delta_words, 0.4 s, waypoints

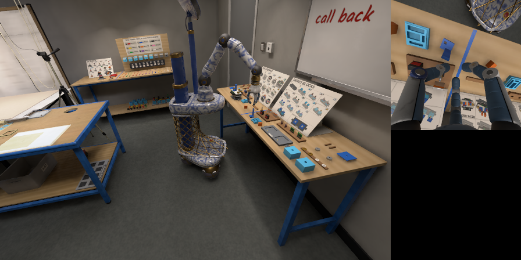R 420 563 1254, 0 100 2, 7 -2 100, 28, tips 0 -22 146, 19 11 147, -19 11 147. Base. Camera 1392, -5 53 85, 100 9 0

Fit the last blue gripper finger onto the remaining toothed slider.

R right 4 down 5 near 29 ccw 1 open 1t500500500i500500500m500500500
